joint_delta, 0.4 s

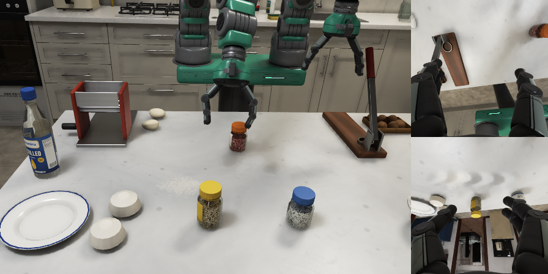R joints -4 12 -7 22 -2 9 -65, 777 -123 166, 52 -8 -85, 13 99 -1, 84, tips 0 -51 145, 12 50 147, -12 50 147. L joints -3 8 0 20 0 25 82, 603 185 255, 0 0 -100, -19 -98 0, 126, tips 0 75 145, 12 -74 147, -12 -74 147. Camera 1492 -209 510, -88 4 -48, 3 100 3

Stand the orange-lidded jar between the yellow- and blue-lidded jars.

R431463502558513463507501t500500500i500501500m500500500 L500500500500500500500500
